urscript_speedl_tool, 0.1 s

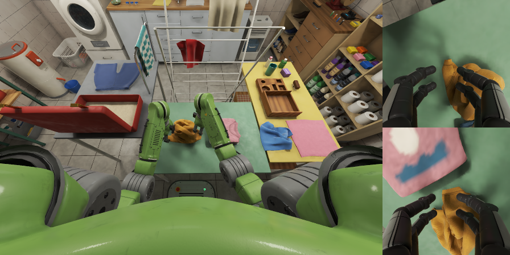R 59 704 366, 0 100 0, -45 0 -89, 40, tips 18 -28 147, 18 28 147, -18 28 147, -18 -28 147. L -141 703 321, -1 100 0, 34 0 94, 40, tips 18 28 146, 18 -28 146, -18 -28 146, -18 28 146. Base. Head 0 62. Camera 1597, 0 88 47, 100 0 0

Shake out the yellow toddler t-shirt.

speedl(in_tool([-0.004, -0.013, 0.094, 0.00, 0.00, 0.00]), a=5) # right
rq_move(174) # right
set_thumb([0.000, 0.000, 0.000]) # right
set_index([0.000, 0.000, 0.000]) # right
set_middle([0.000, 0.000, 0.000]) # right
set_ring([0.000, 0.000, 0.000]) # right
speedl(in_tool([-0.006, 0.000, 0.099, 0.00, 0.00, 0.00]), a=5) # left
rq_move(173) # left
set_thumb([0.000, 0.000, 0.000]) # left
set_index([0.000, 0.000, 0.000]) # left
set_middle([0.000, 0.000, 0.000]) # left
set_ring([0.000, 0.000, 0.000]) # left
set_base([0.000, 0.000, 0.00])
set_head([0.00, 0.00])
